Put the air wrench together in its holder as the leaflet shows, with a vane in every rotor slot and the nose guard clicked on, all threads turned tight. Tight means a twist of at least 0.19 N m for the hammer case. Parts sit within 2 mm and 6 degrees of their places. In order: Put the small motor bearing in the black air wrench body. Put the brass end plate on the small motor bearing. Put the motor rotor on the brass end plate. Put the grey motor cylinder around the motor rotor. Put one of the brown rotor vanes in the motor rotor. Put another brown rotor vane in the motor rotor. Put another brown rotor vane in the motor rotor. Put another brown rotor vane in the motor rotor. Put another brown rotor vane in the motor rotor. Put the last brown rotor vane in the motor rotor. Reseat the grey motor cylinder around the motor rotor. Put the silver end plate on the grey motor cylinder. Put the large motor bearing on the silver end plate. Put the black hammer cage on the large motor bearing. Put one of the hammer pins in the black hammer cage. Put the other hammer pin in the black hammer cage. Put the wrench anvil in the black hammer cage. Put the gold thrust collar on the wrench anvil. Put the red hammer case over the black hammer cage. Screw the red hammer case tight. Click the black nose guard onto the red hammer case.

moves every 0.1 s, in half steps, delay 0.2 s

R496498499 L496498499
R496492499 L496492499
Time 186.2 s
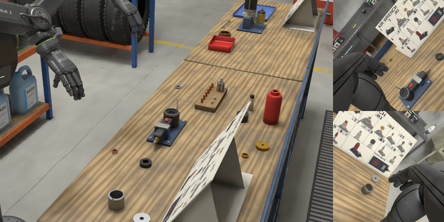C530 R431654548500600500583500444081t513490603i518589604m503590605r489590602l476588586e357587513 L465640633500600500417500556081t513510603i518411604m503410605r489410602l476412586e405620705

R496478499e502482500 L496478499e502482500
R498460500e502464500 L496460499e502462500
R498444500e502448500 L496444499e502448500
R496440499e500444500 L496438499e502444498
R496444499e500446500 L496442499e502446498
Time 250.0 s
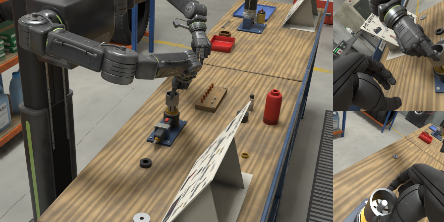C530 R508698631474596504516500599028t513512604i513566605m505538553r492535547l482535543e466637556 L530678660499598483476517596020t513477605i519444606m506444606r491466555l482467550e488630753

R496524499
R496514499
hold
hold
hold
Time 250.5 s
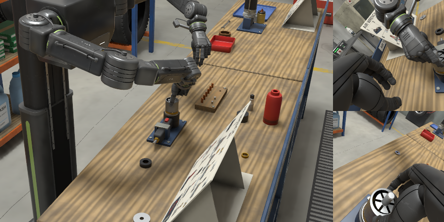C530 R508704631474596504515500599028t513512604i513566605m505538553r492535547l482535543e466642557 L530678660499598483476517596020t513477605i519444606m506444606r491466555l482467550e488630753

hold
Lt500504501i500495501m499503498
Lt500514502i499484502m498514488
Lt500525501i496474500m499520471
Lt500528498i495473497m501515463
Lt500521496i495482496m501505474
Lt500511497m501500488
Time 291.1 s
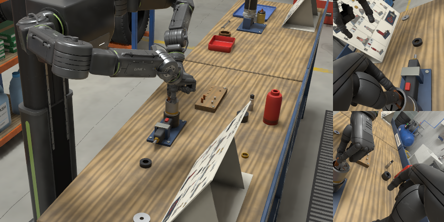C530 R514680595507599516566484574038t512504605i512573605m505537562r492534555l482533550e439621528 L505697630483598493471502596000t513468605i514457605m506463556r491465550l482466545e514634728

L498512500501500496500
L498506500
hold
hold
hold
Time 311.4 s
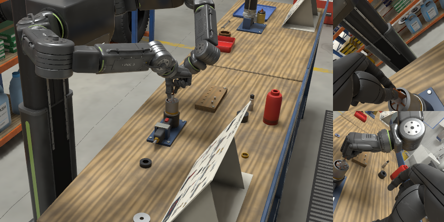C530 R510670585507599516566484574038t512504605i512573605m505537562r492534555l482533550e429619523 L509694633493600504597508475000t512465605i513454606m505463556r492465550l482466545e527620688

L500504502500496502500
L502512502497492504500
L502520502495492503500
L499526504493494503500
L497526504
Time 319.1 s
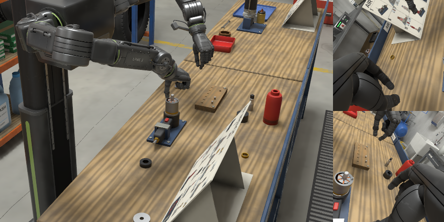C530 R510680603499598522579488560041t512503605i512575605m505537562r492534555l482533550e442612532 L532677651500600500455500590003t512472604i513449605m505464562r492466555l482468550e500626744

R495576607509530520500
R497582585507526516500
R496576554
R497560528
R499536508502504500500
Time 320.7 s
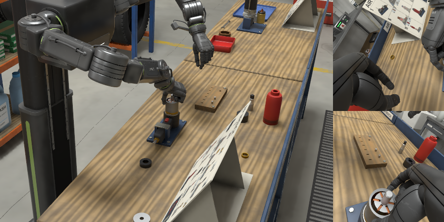C530 R508704631487594532592500538033t512508605i512568605m505537562r492534555l482533550e460634546 L532677651500600500455500590003t512472604i513449605m505464562r492466555l482468550e500626744

Rt500504500
Rt501505500i501493500
Rt501512499i501486498m500500498r500500498l501500498
Rt501518497i502480496m500500497
Rr500500497
R496496499t501519497i502480496m500500497l500500498
R496492499r500500498
R496486499m500500497r500500498l500500498
R496478499t502519497r500500498l500500498
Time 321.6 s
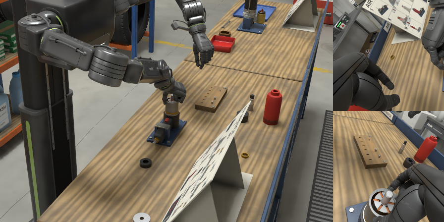C530 R508704631487594532592500538028t512511604i512565605m505537558r492533552l482533547e460634546 L532677651500600500455500590003t512472604i513449605m505464562r492466555l482468550e500626744

R496470499e502470500
R496466499m500500498r500500498l500501498
R496464499
R496464499
R496464499m500501498r500501499l500501499
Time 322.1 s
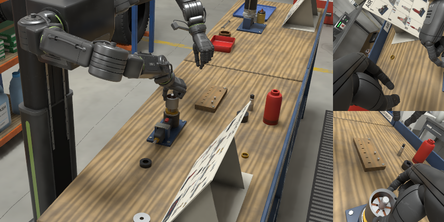C530 R508699631487594532592500538028t512511604i512565605m506537555r492533549l482534544e460629546 L532677651500600500455500590003t512472604i513449605m505464562r492466555l482468550e500626744

R496464499
R496464499
R496464499
R496470499t503519497r499501499l500500499
hold
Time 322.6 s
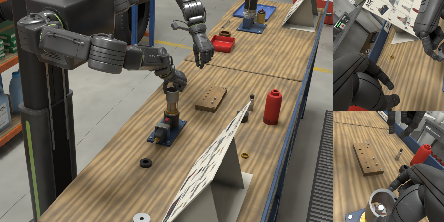C530 R508692631487594532592500538029t511511604i512565605m506538553r492534548l482535543e459624545 L532677651500600500456500590003t512472604i513449605m505464562r492466555l482468550e500626744

hold
R498496500
hold
hold
R492478486498500500500
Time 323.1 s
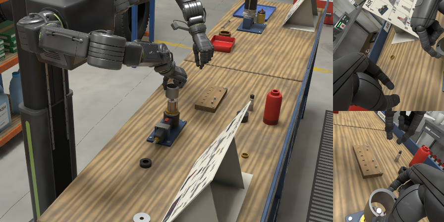C530 R508689631487594532592500538029t513511605i512565605m506538553r491535547l481535543e459622545 L532677651500600500455500590003t512472604i513449605m505464562r492466555l482468550e500626744

R485462469496502499500
R471460434490506498500e456454462
R456474405486510498500e435458444
R448486381484514497500t500519497r500501500e418462435
R446490372484514497500
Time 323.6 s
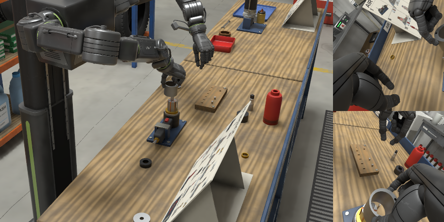C530 R505684622489595528593501536029t513511605i512565605m506538553r491535547l481535543e452617539 L532677651500600500456500590003t512472604i513449605m505464562r492466555l482468550e500626744

R444492370482514497500
R444494372482514499500
R444494372482514499500e388484445
R444494370482514497500e384488455
R444494370482514497500
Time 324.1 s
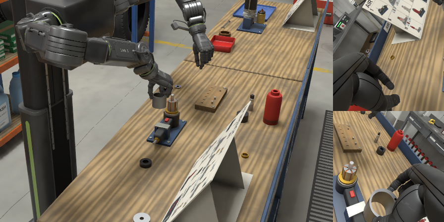C530 R495683598493598519596502526029t512511605i512565605m506538553r491536547l481535543e436613528 L532677651500600500456500590003t512472604i513449605m505464562r492466555l482468550e500626744

R444494370482514497500e371520463
R444494372482514497500e366542468
R444496372482514497500e362552475
R449496379485514495500e376544490
R454496394487512496500
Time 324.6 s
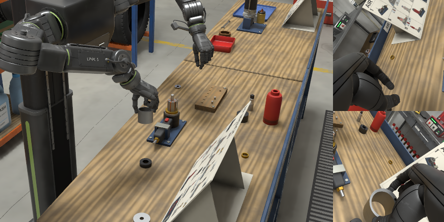C530 R484682568498600506599501515029t512511605i512565605m506538553r491536547l481535543e403617518 L532677651500600500456500590003t512472604i513449605m505464562r492466555l482468550e500626744

R468496431490508498500
R482498464
R494498489496502501500
hold
hold
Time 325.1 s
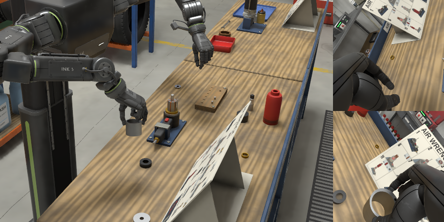C530 R478682553500600500600500510029t512511605i512565605m506538553r491536547l481535543e389622518 L532677651500600500455500590003t512472604i513449605m505464562r492466555l482468550e500626744

hold
hold
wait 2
R500498502
hold
hold
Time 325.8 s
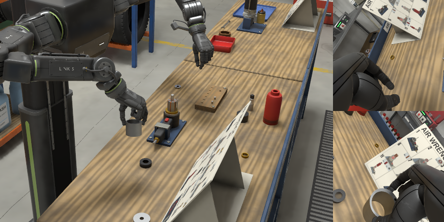C530 R478682553500600500600500510029t512511605i512565605m506538553r491536547l481535543e389621518 L532677651500600500455500590003t512472604i513449605m505464562r492466555l482468550e500626744

R498498502
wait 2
Lt500507500i499493500
Lt500512500i499488500
Lt501517500i500483500
Lt500518500i500482500
Lt500518500i500482500
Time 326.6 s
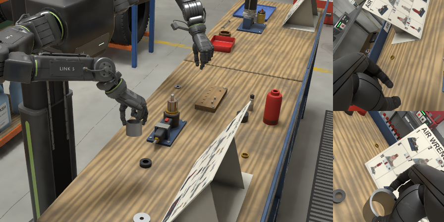C530 R478682554500600500600500510029t512511605i512565605m506538553r491536547l481535543e389621518 L532677651500600500455500590011t512478604i512444605m505464562r492466555l482468550e500626744

Lt500518500i500483500
hold
hold
Li500499500
hold
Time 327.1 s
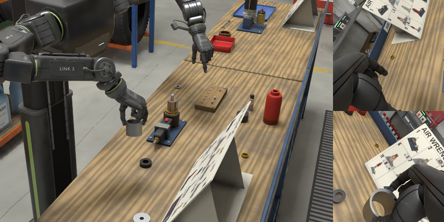C530 R478682554500600500600500510029t512511605i512565605m506538553r491536547l481535543e389621518 L532677651500600500455500590053t512505605i512416605m505464562r492466555l482468550e500626744

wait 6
L494502499498516498500
L489504494496530497500
L485506491495542495500
L485506491495546495500
L485506491495548493500
L484506489495548493500
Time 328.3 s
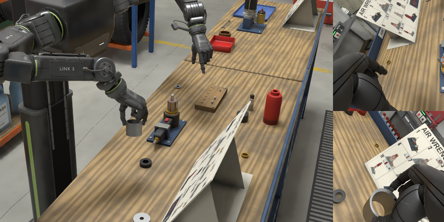C530 R478682554500600500600500510029t512511605i512565605m506538553r491536547l481535543e389621518 L531678650501600499468502595055t513507604i512415605m505464562r492466555l482468550e501626744

L484506489495548493500
L484506489495548493500
L484506489496548491500
L484506489496548491500
L484506489497548491500
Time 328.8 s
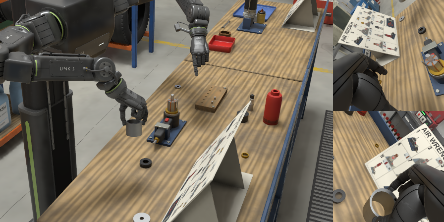C530 R478682554500600500600500510029t512511605i512565605m506538553r491536547l481535543e389621518 L528679648505600494502506600055t513507604i512415605m505464562r492466555l482468550e502626742

L483506491497548491500
L483506491498548489500
L483508491498548489500
L484506489498548489500
L484508489498548489500e523490472
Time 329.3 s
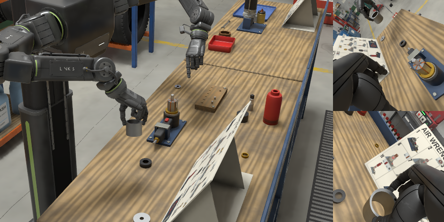C530 R478682553500600500600500510029t512511605i512565605m506538553r491536547l481535543e389621518 L525681645509599489540506591055t513507604i512415605m505464562r492466555l482468550e507625737

L484506489500548488500
L484506489500548488500
L483506491500548488500
L484506489500546488500
L484506489500546486500
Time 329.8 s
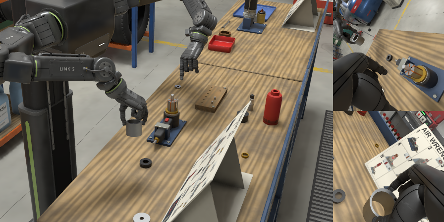C530 R478682553500600500600500510029t512511605i512565605m506538553r491536547l481535543e389622518 L522682642513598485570502572055t513507604i512415605m505464562r492466555l482468550e511624732

L484506489500546486500
L483508491500548486500
L483508491502546486500e520486465
L483506491502546486500
R498498502 L484506489503546484500
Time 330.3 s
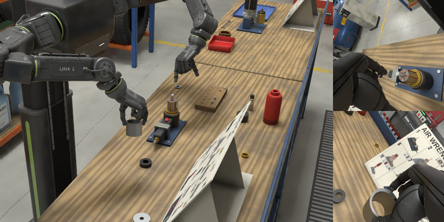C530 R478682553500600500600500510029t512511605i512565605m506538553r491536547l481535543e389622518 L520684640516597480588495547055t513507604i512415605m505464562r492466555l482468550e515623727

L484506489503546484500
L484506489503546484500
L483506491503546482500
L483508491503546482500
L483508491503546482500
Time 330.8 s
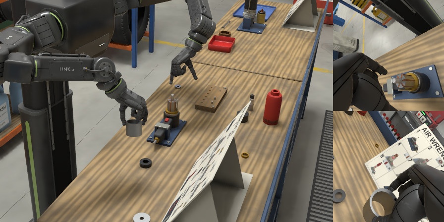C530 R478682553500600500600500510029t512511605i512565605m506538553r491536547l481535543e389622518 L517685637519595476597484516055t513507604i512415605m505464562r492466555l482468550e519621719

L484506489505544483500e516486458
L484506489505544483500e514482454
L486506489505544481500
L483508491505546481500
L483506491505544481500
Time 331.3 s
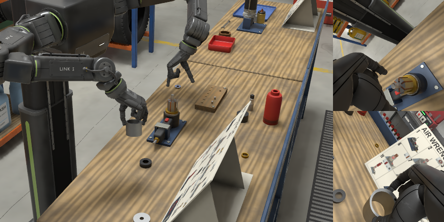C530 R478682553500600500600500510029t512511605i512565605m506538553r491536547l481535543e389622518 L514687635523593472594472483055t513507604i512415605m505464562r492466555l482468550e522619711

L483506491505544481500
L483506491506544479500
L485506491506544479500
L484508489506544479500e505472450
L484508489508544479500e502460443
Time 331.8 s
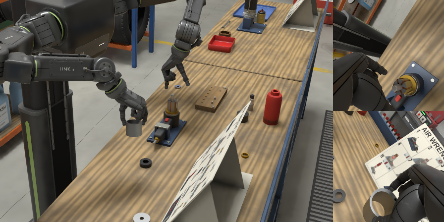C530 R478682553500600500600500510029t512511605i512565605m506538553r491536547l481535543e389622518 L511689632526591467577460450055t513507604i512415605m505464562r492466555l482468550e524616701

L486510489508542479500e499462437
L483514491508542477500
L485520491508542477500
L485540493506538479500
L489562496505530483500
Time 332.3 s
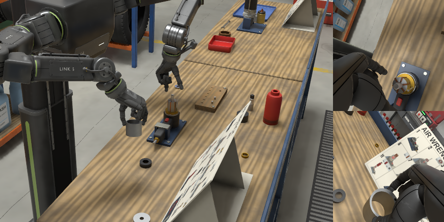C530 R478682553500600500600500510029t512511605i512565605m506538553r491536547l481535543e389621518 L508691629530588463550453428055t513507604i512415605m505464562r492466555l482468550e525610689

L492566499504520491500
L496556499
L498534502
hold
L497504504
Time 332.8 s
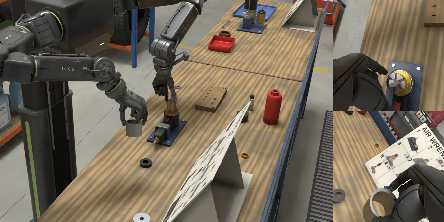C530 R478682553500600500600500510029t512511605i512565605m506538553r491536547l481535543e389621518 L506702628531587461532452419055t513507604i512415605m505464562r492466555l482468550e526615681

hold
hold
hold
L500500500
L502500500
L502500498
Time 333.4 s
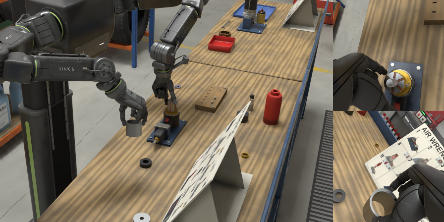C530 R478682553500600500600500510029t512511605i512565605m506538553r491536547l481535543e389621518 L506704628531587461532452419055t513507604i512415605m505464562r492466555l482468550e526616680

L505498497500500498500
L505498497
L505498497
L505500497
hold
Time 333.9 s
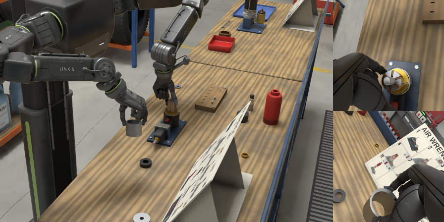C530 R478682553500600500600500510029t512511605i512565605m506538553r491536547l481535543e389621518 L507704627531587461532452418055t513507604i512415605m505464562r492466555l482468550e526616679

L502500500
L500498500498498500500
L500498502e498494498
hold
hold
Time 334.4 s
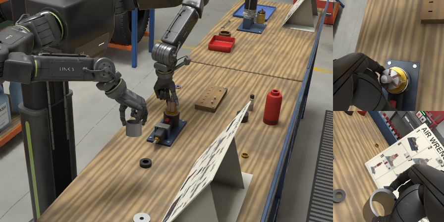C530 R478682553500600500600500510029t512511605i512565605m506538553r491536547l481535543e389621518 L508704626532586461533451419055t513507604i512415605m505464562r492466555l482468550e526616679

hold
L493498507
L488494512
L487472514500502500500
L492446511
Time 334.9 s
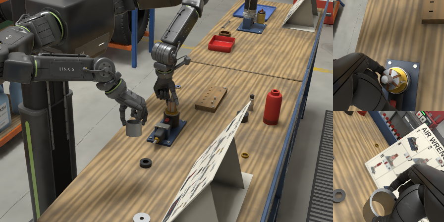C530 R478682553500600500600500510029t512511605i512565605m506538553r491536547l481535543e389621518 L507704627532586461533451419055t513507604i512415605m505464562r492466555l482468550e526615679

L495426507
L497424504e486446520
L498446502e488456510
L500472502e491472503
hold
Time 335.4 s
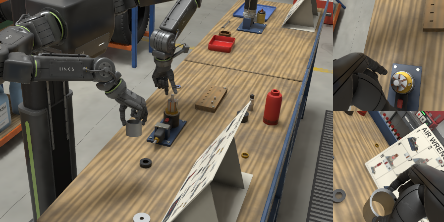C530 R478682553500600500600500510029t512511605i512565605m506538553r491536547l481535543e389621518 L506692628531586460532451419055t513507604i512415605m505464562r492466555l482468550e524609683

hold
hold
hold
hold
hold
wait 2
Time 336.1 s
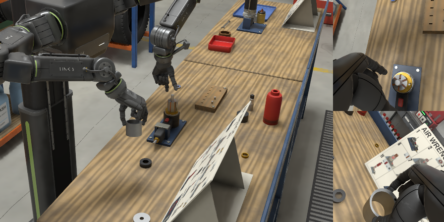C530 R478682553500600500600500510029t512511605i512565605m506538553r491536547l481535543e389621518 L506690628531586461532451419055t513507604i512415605m505464562r492466555l482468550e523605683

L502500502502486502500
L502500502503472507500
Rt500519497i503481496 L502500500505462507500
L502500500505460507500
L502500500505458505500
L502500500503458505500
L502500500502458502500e501500496
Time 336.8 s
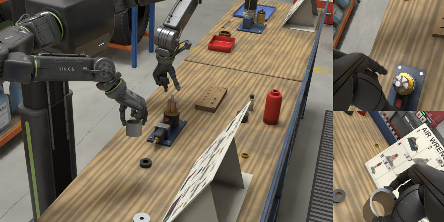C530 R478682553500600500600500510029t511511605i513565605m506538553r491536547l481535543e389621518 L507690628535588469548455425055t513507604i512415605m505464562r492466555l482468550e524607683

L502502500502458502500
L502502500502458500500
Rt503519497 L502502500502458500500
L502502500500458498500
L502502500501458496500
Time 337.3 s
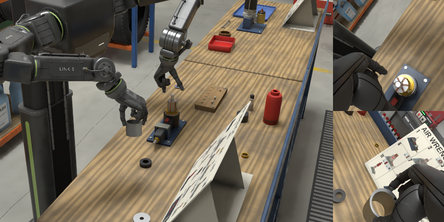C530 R478682553500600500600500510028t511511604i514565605m506538553r491536547l481535543e389621518 L508691628541590484571458444055t513507604i512415605m505464562r492466555l482468550e524608682

L504504501501458496500e499498496
L504506501499458494500
L502510500499458494500
L502516500499460492500
L502538502499464494500
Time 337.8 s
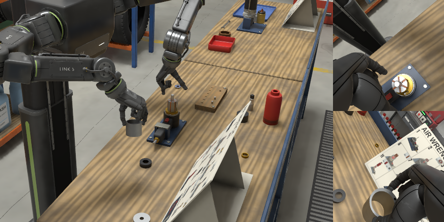C530 R478682553500600500600500510029t512511605i514565605m506538553r491536547l481535543e389621518 L509692628546589496583456465055t513507604i512415605m505464562r492466555l482468550e524608681

L502558502499472494500
L500562502499482496500
L500552502e511544496
L498530502e508534501
Rt503519497i501481496 Le505522505
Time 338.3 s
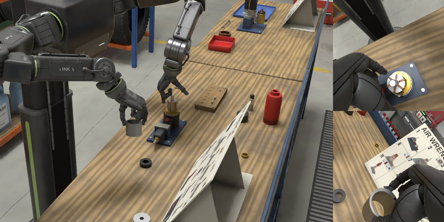C530 R478682553500600500600500510029t512511605i514565605m506538553r491536547l481535543e389621518 L510701628549587508587452487055t513507604i512415605m505464562r492466555l482468550e525613678

hold
hold
hold
L502500502
L505500505
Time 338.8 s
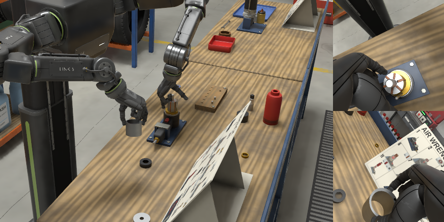C530 R478682553500600500600500510029t514510605i513565605m506538553r491536547l481535543e389622518 L509704628549587508587452487055t513507604i512415605m505464562r492466555l482468550e526616679

L505500505
L505500505
L506500503
L508500503498500500500
L508500503
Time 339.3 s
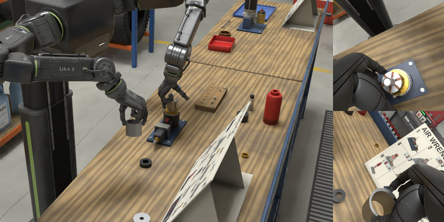C530 R478682553500600500600500510029t514510605i513565605m506538553r491536547l481535543e389622518 L510704629549587508587452487055t513507604i512415605m505464562r492466555l482468550e526616680

L506498503
hold
Rt500520497
hold
L499500504
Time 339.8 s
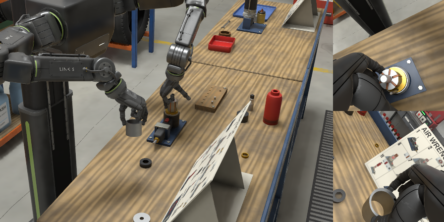C530 R478682553500600500600500510029t514510605i513565605m506538553r491536547l481535543e389622518 L512704629549587507587452488055t513507604i512414605m505464562r492466555l482468550e526616681

hold
hold
hold
L494498501
L488496500
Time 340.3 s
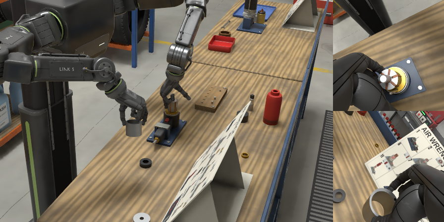C530 R478682553500600500600500510029t513511605i513565605m506538553r491536547l481535543e389622518 L512704629549587507587452488055t513507604i512414605m505464562r492466555l482468550e526616681

L484486499
L486472500
L490456500
L494444501
L498438502
